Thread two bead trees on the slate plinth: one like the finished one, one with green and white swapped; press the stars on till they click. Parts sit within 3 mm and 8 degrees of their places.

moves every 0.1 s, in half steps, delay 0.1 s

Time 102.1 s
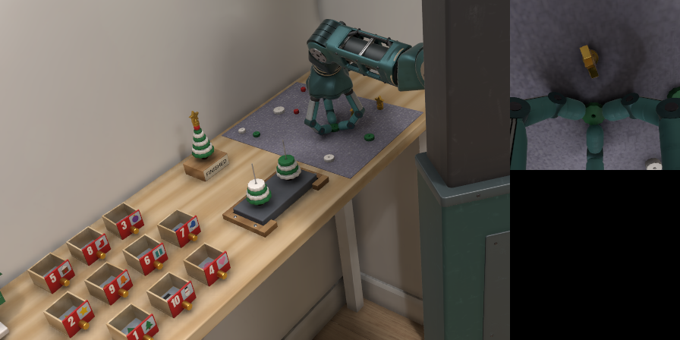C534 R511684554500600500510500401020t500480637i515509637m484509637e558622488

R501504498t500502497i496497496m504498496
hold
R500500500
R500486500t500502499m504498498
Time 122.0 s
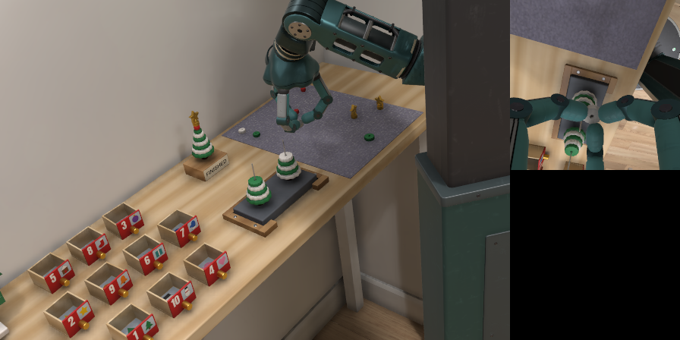C534 R491655509500600500556500417015t500482636i511507636m486508636e561622486

R428500424500502500500
R431500426500502500500t500504498i498498498m503497498
R436500434
R451500449499502502500
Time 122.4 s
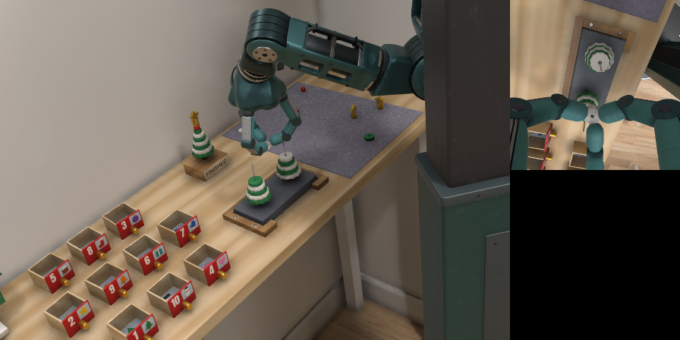C534 R476655494500600501555500416015t500483636i511507636m486508637e547621485

R468502468
R484502484
R496500495
hold
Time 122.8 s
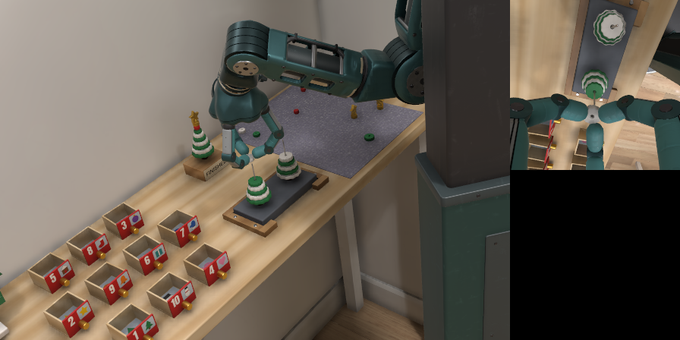C534 R471655490500600501554501416015t500483637i511507636m486508637e542621484

hold
R503500502
R505502503
R505508503
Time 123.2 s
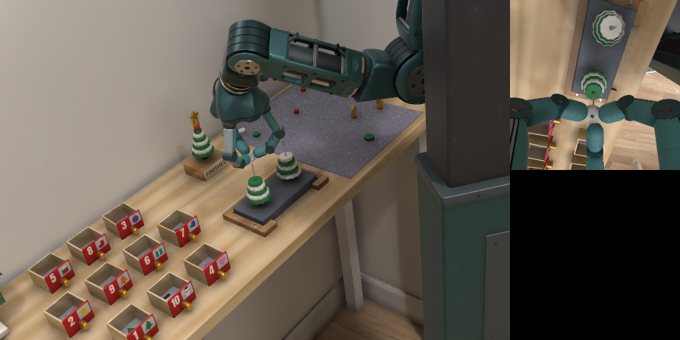C534 R472655490500600501554501416015t500483637i511507636m486508637e543621484

R502512501t500504497i498498499m503497498
R500514500i498498499m503497498
R500514500i498498499m503497498
R500518500i498498499m503497498
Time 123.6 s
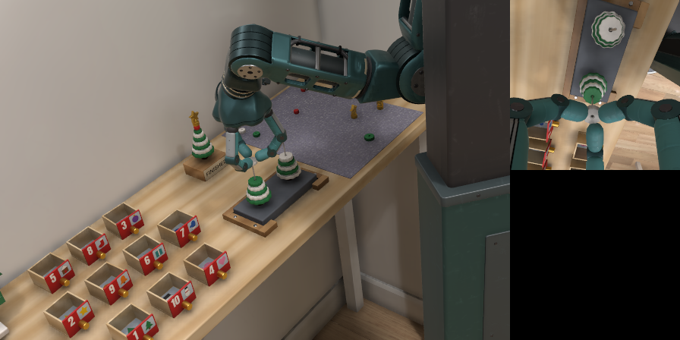C534 R472657490500600500554501416015t500483636i511507637m485508637e544621484

R501526498i498498498m503497497
R501532498i498498498m503497498
R501534498i498498498m503497498
R501526498i498498498m503497498
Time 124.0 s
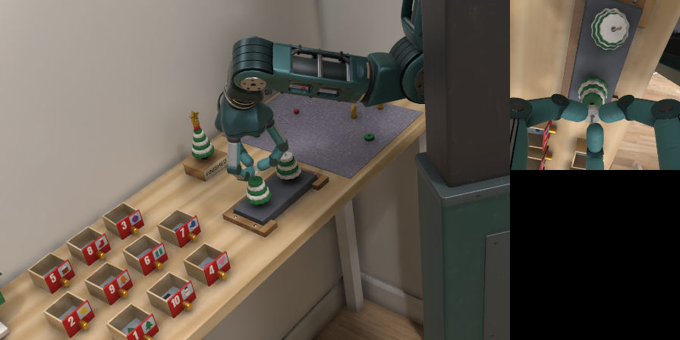C534 R472663491500600500554500416015t500483636i512507637m486508637e545621484

R501516498i498498498m503497498
Ri498498498m503497498
Ri498498499m503497498
Ri498498499m502497498
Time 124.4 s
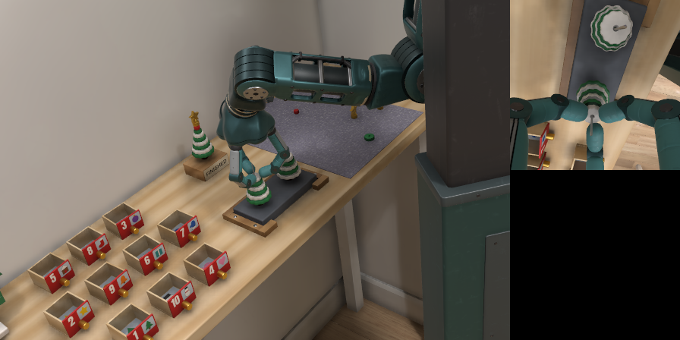C534 R472666490500600500554501416015t500483636i512507636m486508637e546621485

Ri498498499m502497498
Rt500503499i499498499m502498499
Rt500501499i500499499m501499499
Rt500499500i501500500m499500500
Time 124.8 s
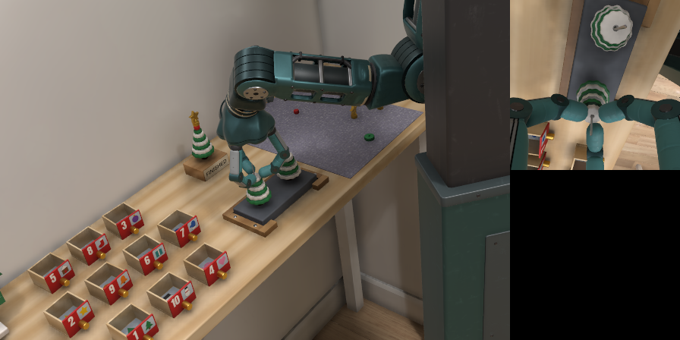C534 R472666490500600500554500416015t500482636i512507637m486508637e546621485

Ri501501500m499501500
Rt500498500i502501500m497501500
Rt500497500i503502500m497502500
Rt500494500i507504500m495503500
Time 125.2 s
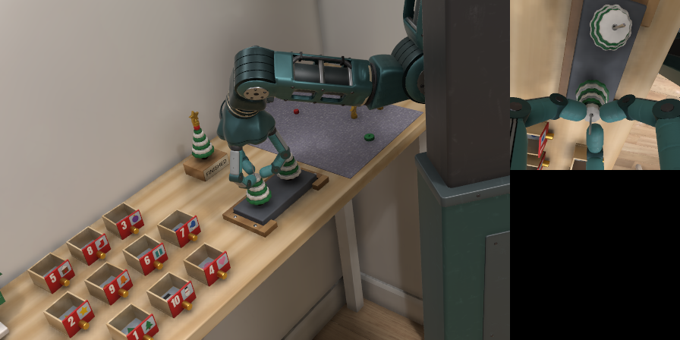C534 R473666490500600500554500416019t500480636i513508637m484509637e546621485

Rt500493500i509505500m493504500
Rt500495500
Ri505503500
hold
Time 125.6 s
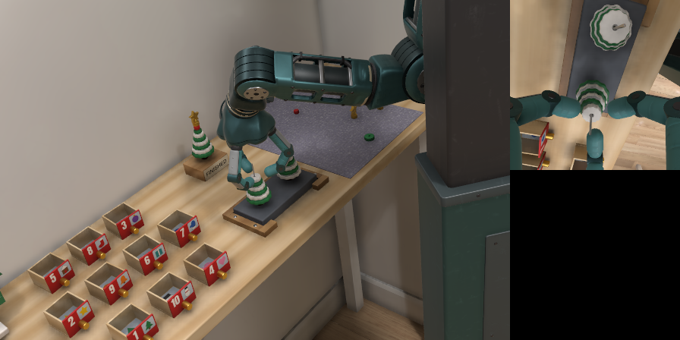C534 R473666490500600500554501416035t500474636i522513637m477513637e546621485

hold
R502496501
R501480503498504499500
R506462506498510499500
R522454522500522500500
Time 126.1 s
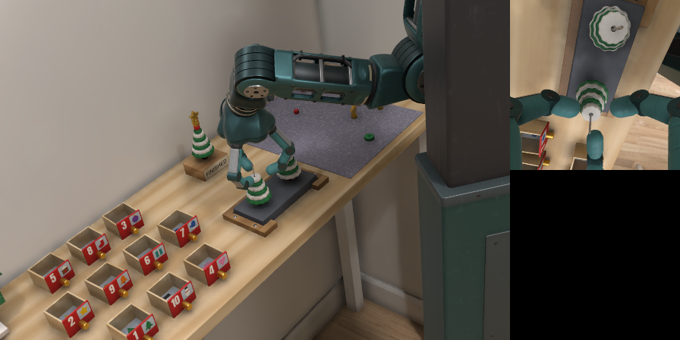C534 R473663491500600500553500415036t500474636i523513637m477513637e545621485

R544458539500534500500
R561474555500540500500
R567490561501540498500
R570500563501540498500
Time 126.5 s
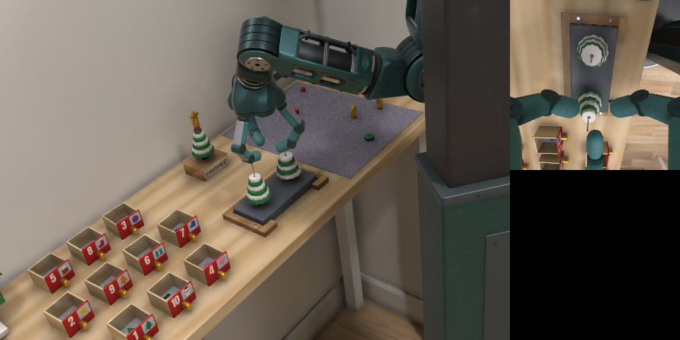C534 R480656497499600500535500406036t500474636i523513637m477513637e549622486

R570502563501540498500
R568508562501540498500
R567516561501540498500
R565526560500540500500
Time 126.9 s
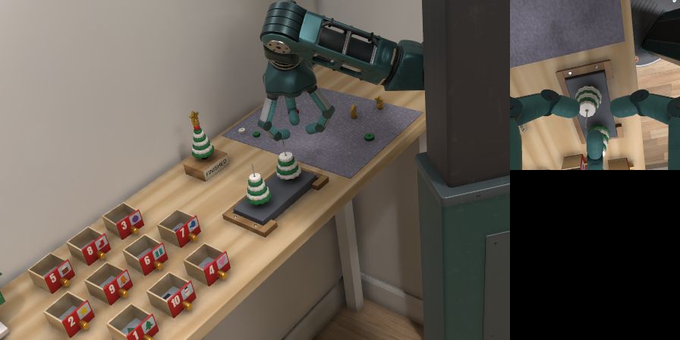C534 R496657512500600500503500400036t500474636i523513637m477513637e560622486

R563536559502540501500
R562542556503540499500
R562542556501540498500
R561542555501540498500
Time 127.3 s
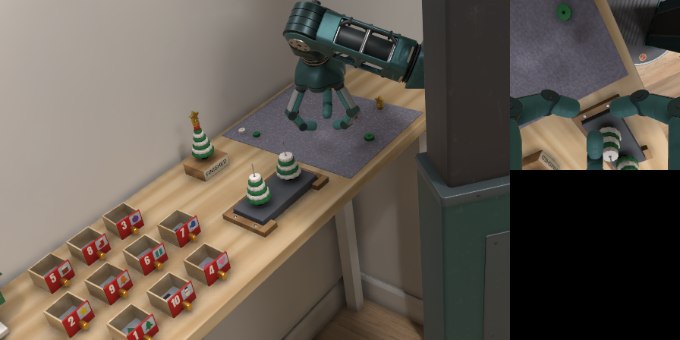C534 R510664523499600500475500403036t500474636i523513637m477513637e566622483

R561544555501540498500
R559544554503540499500
R557544553503536499500
R543542541501526498500
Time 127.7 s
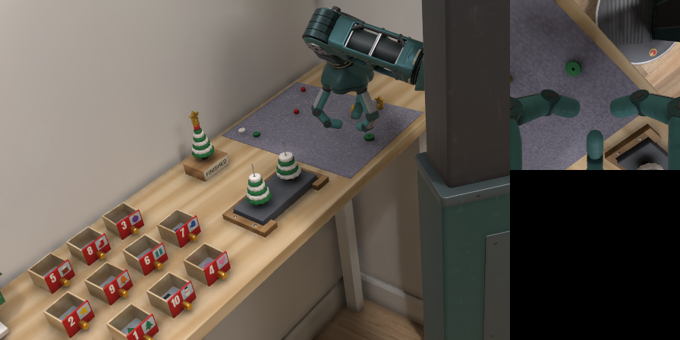C534 R521672533500600500451499413036t500474636i523513637m477513637e567622481

R527538525500516500500
R512524511502508501500
hold
hold
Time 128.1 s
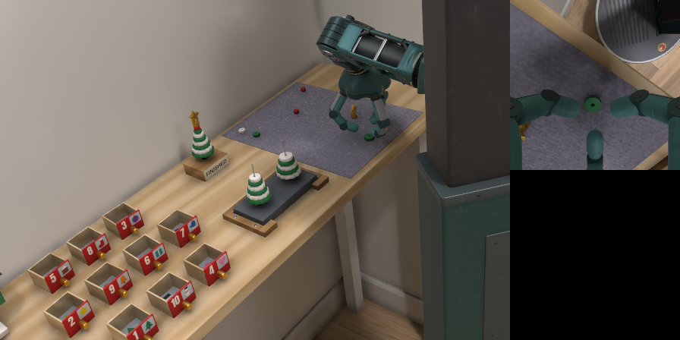C534 R528680539499600500440499420036t500474636i523513637m477513637e566622480

hold
R499512502t500506500i495497500m505497500
R499524502
R499524502
